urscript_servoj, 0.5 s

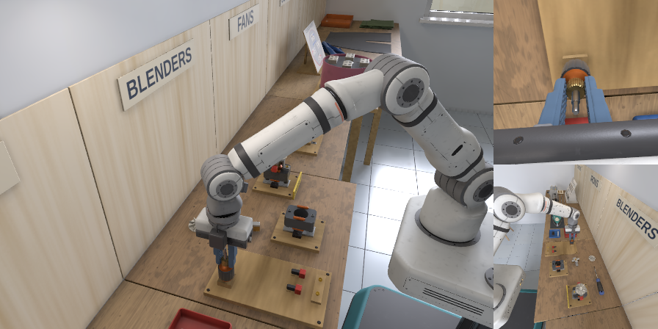R joints -47 41 78 0 61 126, 494 459 86, 0 0 -100, -98 -19 0, 19. Torso joints 386. Camera 185 915 695, 41 -73 -55, -87 -49 0
servoj([-0.8153, 0.7101, 1.3640, -0.0039, 1.0697, 2.2017])
rq_move(210)
set_torso([0.386])

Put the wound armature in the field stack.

servoj([-0.8103, 0.6561, 1.3743, -0.0035, 1.1130, 2.1963])
rq_move(255)
